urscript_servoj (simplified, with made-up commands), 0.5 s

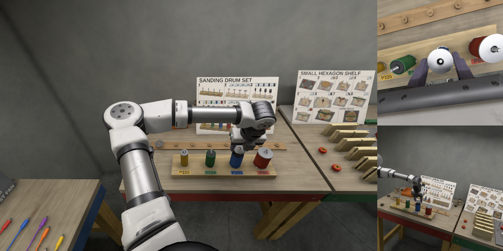R joints -31 99 89 118 99 86 -88, 685 -203 137, 29 0 -96, 0 -100 0, 49. Torso joints 674. Base. Head 0 41. Camera 254 0 633, 75 0 -66, 0 -100 0
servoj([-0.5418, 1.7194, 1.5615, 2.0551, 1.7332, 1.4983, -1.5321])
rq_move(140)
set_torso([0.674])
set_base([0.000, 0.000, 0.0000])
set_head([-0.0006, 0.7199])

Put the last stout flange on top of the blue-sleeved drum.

servoj([-0.5385, 1.6927, 1.6076, 2.0614, 1.7803, 1.4720, -1.5472])
rq_move(163)
set_head([-0.0017, 0.7201])
